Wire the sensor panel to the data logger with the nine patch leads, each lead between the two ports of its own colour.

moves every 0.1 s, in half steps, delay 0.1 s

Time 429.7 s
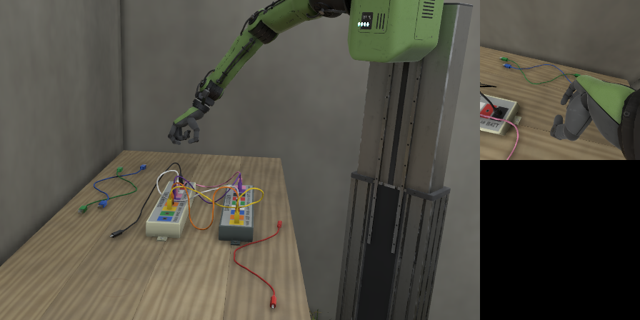C517 R455609657509593465403517520014t517526606i517568608m507543574r490540566e519504658

R502518546524548512500
R504512546522548514500
R506504544520548516500
R510494542520548518500
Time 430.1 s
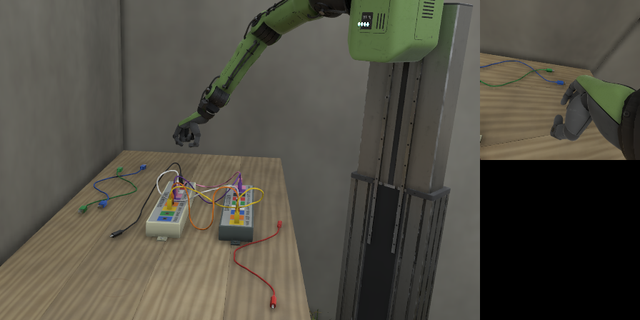C517 R455613668492598482416504554014t517526606i517568608m507543574r490540566e522506659

R512486540522548520500
R514474538524544520500
R516464532524538520500
R520452526524534522500
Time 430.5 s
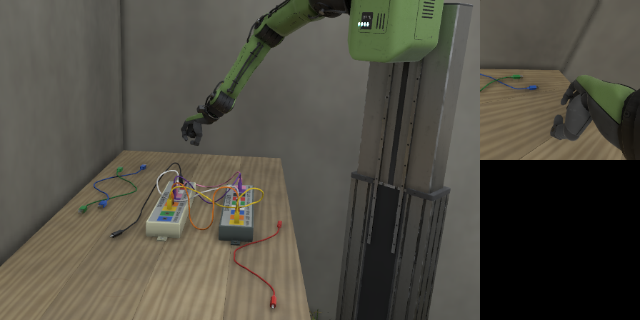C517 R457610677475597503441483579014t517526606i517568608m507543574r490540566e524507659

R522444520524530524500
R522442512524522522500
R522444504524518520500
R520452498518512516500
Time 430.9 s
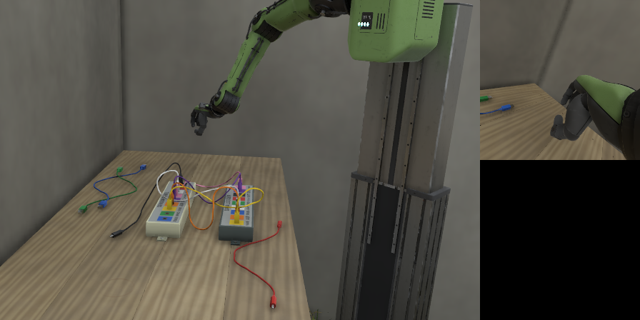C517 R461598682463589526464460584014t517526606i517568608m507543574r490540566e522503660

R516462496514506512500
R508478498
hold
hold
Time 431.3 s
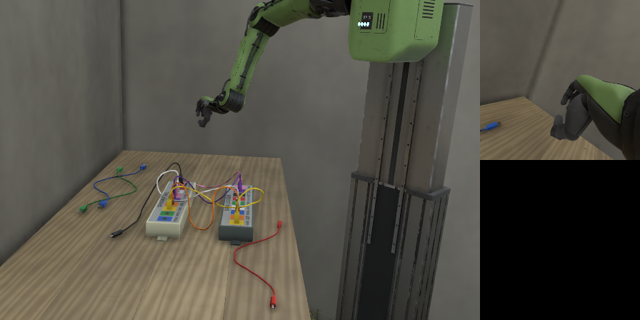C517 R464590682457582538473448581014t517526606i517568608m507543574r490540566e519499659

hold
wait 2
B499500505
B498500514
B496500526
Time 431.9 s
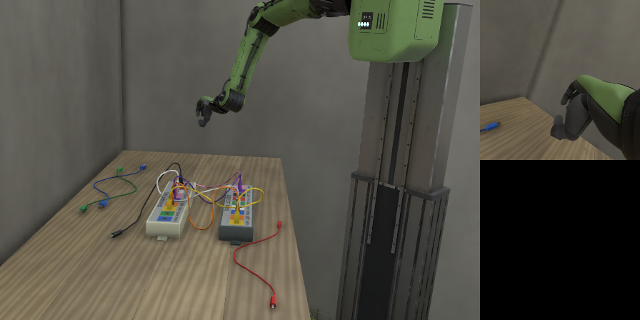C517 R463590682457582538473448581014t517526606i517568608m507543574r490540566e519499659

R498498498 B495500536
R498498496 B493500545
B492500553
B491499560
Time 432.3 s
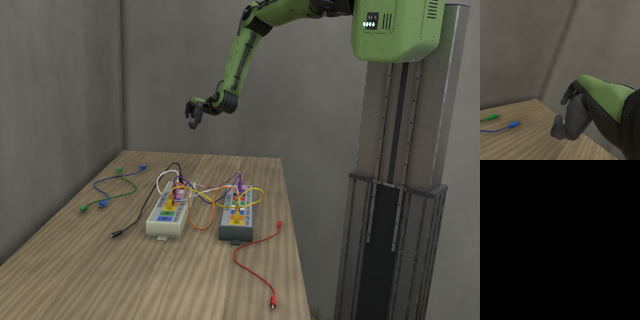C517 R454590669453582533465448578014t517526606i517568608m507543574r490540566e512499652

B490499567
R500500498 B490499572
B489499575
R500498498 B488499578
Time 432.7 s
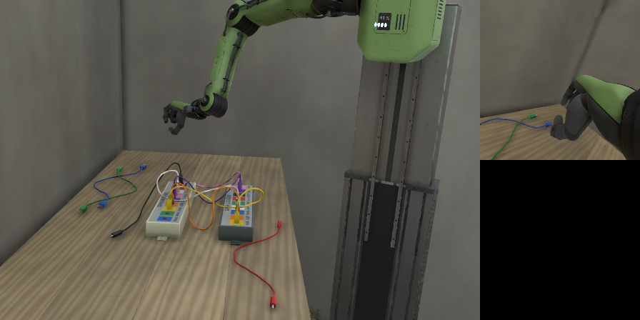C517 R440590640448582523450448569014t517526606i517568608m507543574r490540566e500500635

B488499579
R502498500500500500500 B489499579
B489499577
B489499574
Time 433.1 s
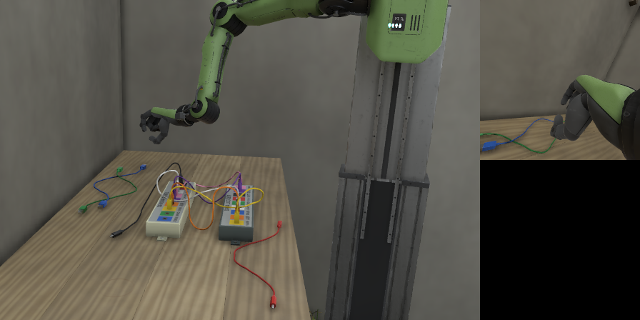C517 R430590603443582510435448555014t517526606i517568608m507543574r490540566e490500613

R500500500 B489499570
B490499565
B491499558
B493499550
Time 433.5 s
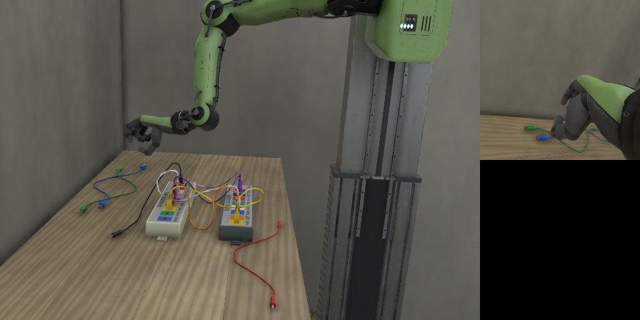C517 R430590569443582498424448540014t517526606i517568608m507543574r490540566e486500592

R500500502 B494499542
B495499533
B497500523
B499500512
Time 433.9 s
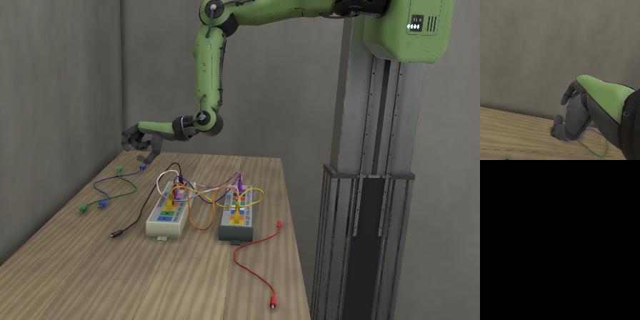C517 R433590548444582490420448530014t517526606i517568608m507543574r490540566e486500578

R500498504
hold
R500500500
hold
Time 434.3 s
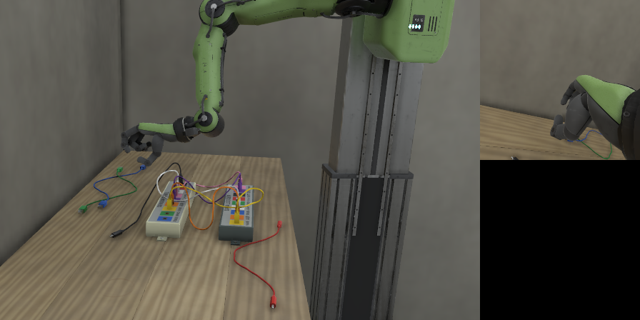C517 R434590546444582489419448528014t517526606i517568608m507543574r490540566e486499576

hold
hold
R500508500e500510500
R500524500e500524500
R500540500e500540502
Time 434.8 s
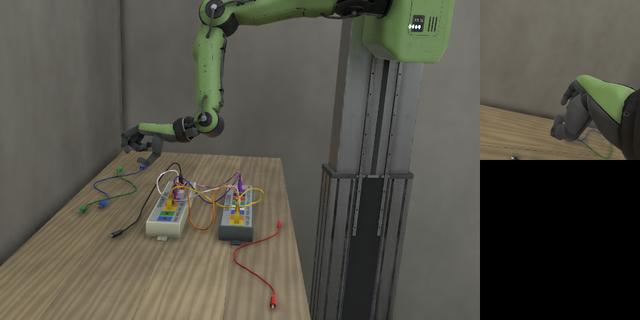C517 R434591546444582489419448528014t517526606i517568608m507543574r490540566e486500576

R500546500e500546502
R502544500e500544500
R502532500e500532500
hold
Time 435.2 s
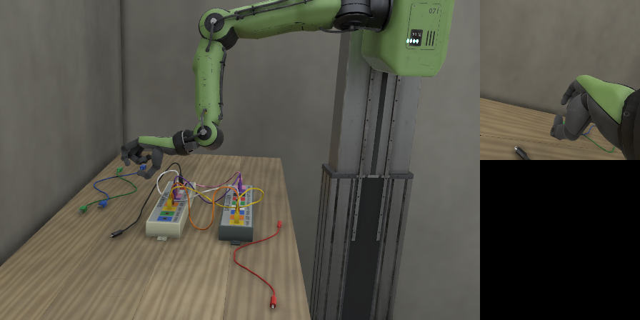C517 R434600546444582489419448528014t517526606i517568608m507543574r490540566e486509576

hold
hold
hold
hold
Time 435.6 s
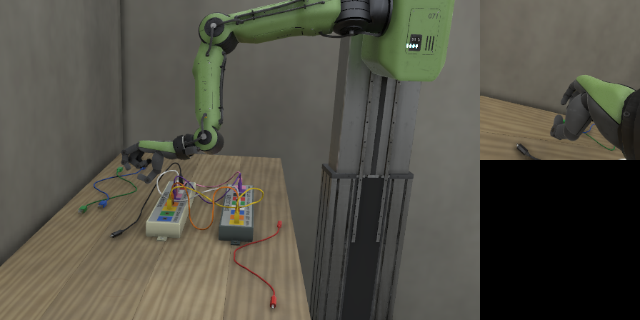C517 R434602546444582489419448528014t517526606i517568608m507543574r490540566e486511576

R494508494500500496500
R486518486498500492500
R482524484498496488500
R482528484500492484500
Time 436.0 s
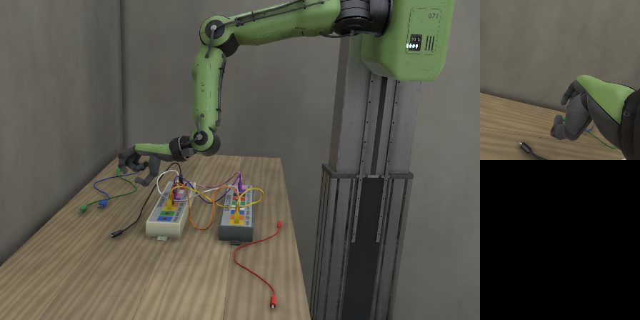C517 R432604544447584488417452528014t517526606i517568608m507543574r490540566e487513576

R484528484500490484500
R486528486498490482500
R488530490494492482500
R490532492492494482500
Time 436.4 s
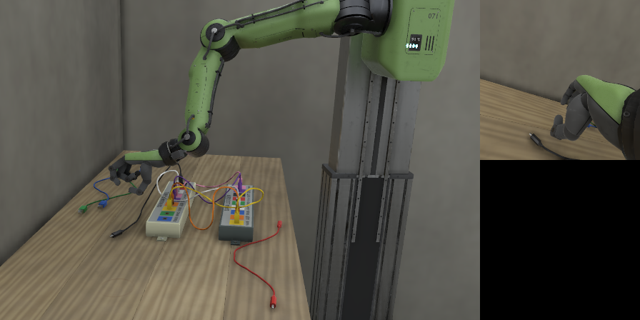C517 R429611540459590483410463522014t517526606i517568608m507543574r490540566e487515577

R490534492488498482500
R490538492484502484500
R490542492480508484500
R492546494476512484500
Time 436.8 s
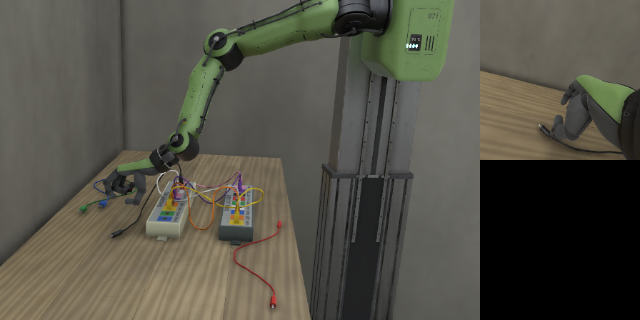C517 R427619538471592474406478525014t517526606i517568608m507543574r490540566e490521579

R494548496476516488500
R496550496478520490500
R498548496480522492500
R500544496484522494500
